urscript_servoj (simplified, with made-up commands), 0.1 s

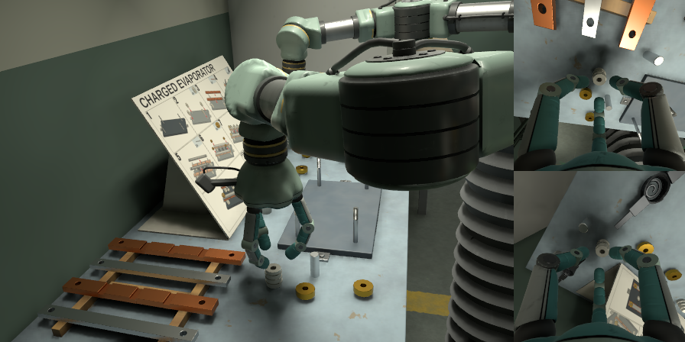R joints 89 10 -95 43 -120 96 65, 683 -120 910, 10 0 -99, -49 87 -5, 35, tips 0 -26 147, 22 13 146, -22 13 146. L joints 97 74 -104 114 -122 99 -21, 406 410 912, 0 0 -100, 86 -50 0, 36, tips 0 26 146, 22 -13 146, -22 -13 146. Torso joints 354. Base. Camera 77 886 1289, 54 -74 -39, -82 -56 -8
right: servoj([1.5515, 0.1679, -1.6594, 0.7485, -2.0877, 1.6833, 1.1264])
right: rq_move(192)
right: set_thumb([0.000, -0.026, 0.147])
right: set_index([0.022, 0.013, 0.146])
right: set_middle([-0.022, 0.013, 0.146])
left: servoj([1.6948, 1.2946, -1.8136, 1.9829, -2.1225, 1.7284, -0.3728])
left: rq_move(191)
left: set_thumb([0.000, 0.026, 0.146])
left: set_index([0.022, -0.013, 0.146])
left: set_middle([-0.022, -0.013, 0.146])
set_torso([0.354])
set_base([0.000, 0.000, 0.0000])

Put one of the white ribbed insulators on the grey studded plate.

right: rq_move(191)
right: set_index([0.022, 0.013, 0.147])
right: set_middle([-0.022, 0.013, 0.147])
left: servoj([1.6757, 1.2943, -1.8162, 1.9801, -2.1250, 1.7056, -0.3639])
left: set_index([0.023, -0.013, 0.146])
